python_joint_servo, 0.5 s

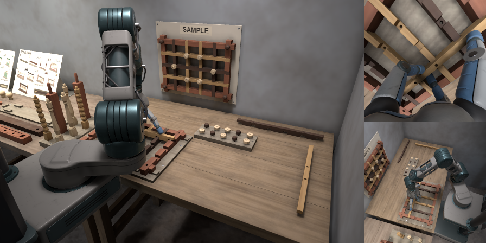R joints 54 -92 30 106 -4 48 34, 436 105 852, -8 -1 -100, 99 12 -8, 9, tips 0 -14 156, 117 0 143, 0 14 156, -117 0 143. Torso joints 573. Base. Camera -240 -612 1410, 71 51 -48, 56 -82 -3
arm.servo_j([0.947, -1.610, 0.522, 1.854, -0.067, 0.837, 0.590])
arm.gripper.move(0.009)
arm.move_thumb(0.000, -0.014, 0.156)
arm.move_index(0.117, 0.000, 0.143)
arm.move_middle(0.000, 0.014, 0.156)
arm.move_ring(-0.117, 0.000, 0.143)
torso.move(0.573)
base.move(0.000, 0.000, 0.000)

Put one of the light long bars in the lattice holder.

arm.servo_j([0.936, -1.595, 0.543, 1.840, -0.065, 0.829, 0.584])
arm.gripper.move(0.000)
arm.move_thumb(0.000, 0.012, 0.138)
arm.move_index(0.110, 0.000, 0.148)
arm.move_middle(0.000, -0.027, 0.121)
arm.move_ring(-0.111, 0.000, 0.148)
